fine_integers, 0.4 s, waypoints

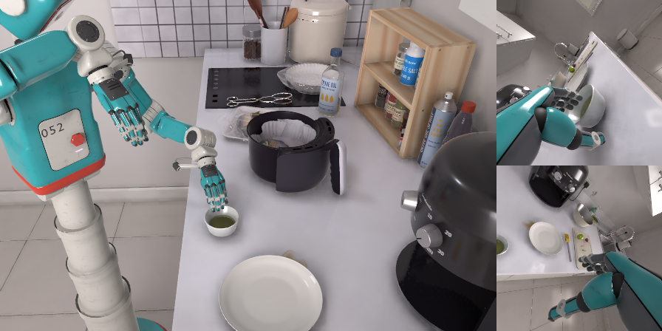R 299 32 321, 0 0 -100, 100 0 0, 63, tips 10 -8 81, 14 69 82, 3 70 83, -8 70 80, -19 69 68. L 302 202 41, 34 -18 -92, -81 44 -39, 49, tips 10 -1 82, 14 -60 83, 3 -61 83, -8 -61 80, -19 -63 71. Camera 866 -283 696, -55 59 -59, 74 68 0
29892,3163,32070,-22218,-22205,60,6340,983,-761,8133,1394,6941,8211,259,6984,8272,-829,7006,8028,-1858,6864,6762,30198,20234,4084,-14851,24890,-5010,4932,1009,-125,8219,1382,-6037,8300,273,-6057,8267,-821,-6084,8020,-1866,-6278,7064

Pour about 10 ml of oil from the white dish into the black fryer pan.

29878,3181,32068,-22218,-22206,39,6340,982,-761,8133,1394,6941,8211,259,6983,8273,-830,7005,8029,-1858,6863,6762,30706,19921,2300,-14704,24917,-4991,3483,1009,-943,8213,1380,-5276,8285,275,-5262,8269,-819,-5283,8021,-1790,-5269,7250
